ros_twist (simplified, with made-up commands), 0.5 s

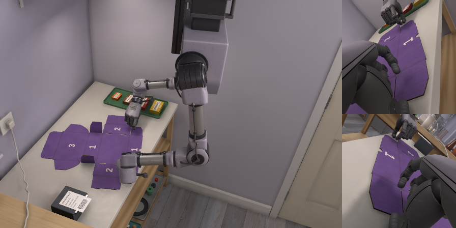R 299 -170 11, 5 28 -96, 17 95 28, 27, tips 15 17 108, 24 76 110, 5 43 74, -11 40 66, -27 37 60. L 288 156 10, 7 -27 -96, -23 93 -28, 28, tips 15 -17 108, 24 -76 109, 5 -43 74, -11 -40 66, -27 -38 59. Base. Camera 112 1337 1380, -1 -77 -64, -100 -5 7

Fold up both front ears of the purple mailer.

right_twist: {linear: {x: 0.000, y: 0.013, z: -0.012}, angular: {x: -0.01, y: 0.01, z: 0.00}}
right_gripper: {position: 0.028}
right_thumb: {thumb_x: -0.001, thumb_y: -0.003, thumb_z: 0.001}
right_index: {index_x: 0.000, index_y: 0.000, index_z: 0.000}
right_middle: {middle_x: 0.000, middle_y: 0.000, middle_z: 0.000}
right_ring: {ring_x: 0.000, ring_y: 0.000, ring_z: 0.000}
right_little: {little_x: 0.000, little_y: 0.000, little_z: 0.000}
left_twist: {linear: {x: 0.002, y: -0.012, z: -0.012}, angular: {x: 0.00, y: 0.00, z: 0.00}}
left_gripper: {position: 0.028}
left_thumb: {thumb_x: 0.000, thumb_y: 0.000, thumb_z: 0.000}
left_index: {index_x: 0.000, index_y: 0.000, index_z: 0.000}
left_middle: {middle_x: 0.000, middle_y: 0.000, middle_z: 0.000}
left_ring: {ring_x: 0.000, ring_y: 0.000, ring_z: 0.000}
left_little: {little_x: 0.000, little_y: 0.000, little_z: 0.000}
cmd_vel: {linear: {x: 0.000, y: 0.000}, angular: {z: 0.000}}
